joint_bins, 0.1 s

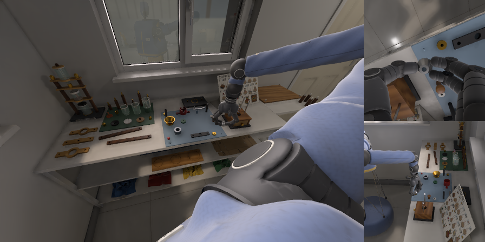R joints 26 114 -41 129 -66 8 82, 387 -651 80, 0 0 -100, 81 58 0, 22, tips 0 -23 158, 15 21 160, -15 21 160. Torso joints 585. Base. Camera 116 -63 629, 57 -48 -66, -65 -76 0

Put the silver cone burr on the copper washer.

128 131 131 128 127 132 113 11 128 128 128 128 128 128 128 128 128 128 128 128 128
